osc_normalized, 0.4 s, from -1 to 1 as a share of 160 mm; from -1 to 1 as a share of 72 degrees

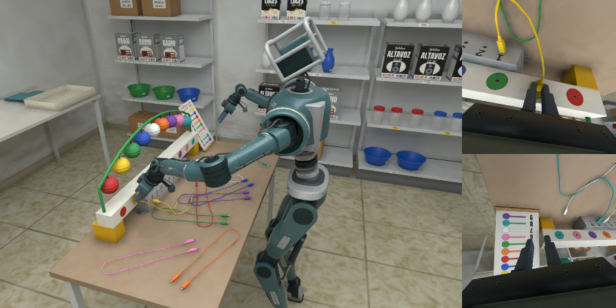R 501 -342 203, 52 21 -83, -38 93 0, 22. L 597 377 118, 58 1 -82, -1 100 0, 11. Base. Camera -106 1306 890, 28 -84 -46, -95 -31 -1

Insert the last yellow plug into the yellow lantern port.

[0.000, -0.005, -0.001, 0.000, 0.000, 0.000, 0.60, 0.000, 0.000, 0.000, 0.002, 0.001, 0.002, 0.55, 0.000, 0.000, 0.000]
